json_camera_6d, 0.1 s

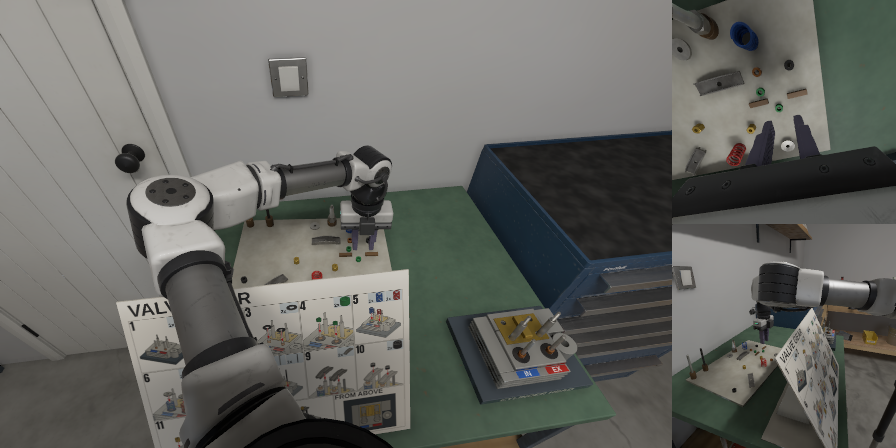R 66 49 778, 0 71 70, 100 -1 1, 28. Base. Camera 658, 0 -71 -70
{"arm": {"position": [0.066, 0.049, 0.778], "rotation": [-0.013, -0.702, 0.712, 1.000, -0.007, 0.012], "gripper": 0.028}, "base": [0.000, 0.000, 0.000]}

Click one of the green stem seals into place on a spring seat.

{"arm": {"position": [0.059, 0.047, 0.783], "rotation": [-0.011, -0.706, 0.708, 1.000, -0.004, 0.011], "gripper": 0.028}, "base": [0.000, 0.000, 0.000]}
